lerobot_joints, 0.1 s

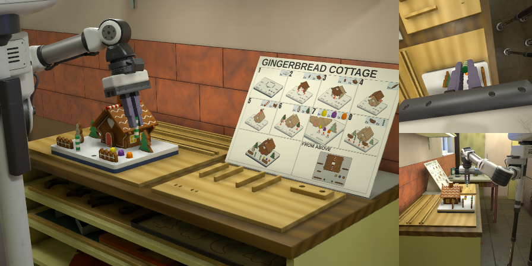R joints -61 91 67 130 67 93 28, 577 -72 986, -4 -26 -96, -98 17 -1, 10. Torso joints 588. Base. Camera -602 -1051 1360, 80 54 -26, 55 -83 -2
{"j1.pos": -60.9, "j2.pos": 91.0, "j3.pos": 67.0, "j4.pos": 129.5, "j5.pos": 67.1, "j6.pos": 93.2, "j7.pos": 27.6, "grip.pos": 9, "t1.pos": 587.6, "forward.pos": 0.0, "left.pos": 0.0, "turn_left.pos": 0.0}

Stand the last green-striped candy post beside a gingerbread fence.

{"j1.pos": -70.7, "j2.pos": 88.5, "j3.pos": 65.4, "j4.pos": 130.0, "j5.pos": 65.5, "j6.pos": 97.6, "j7.pos": 36.3, "grip.pos": 6, "t1.pos": 586.8, "forward.pos": 0.0, "left.pos": 0.0, "turn_left.pos": 0.0}
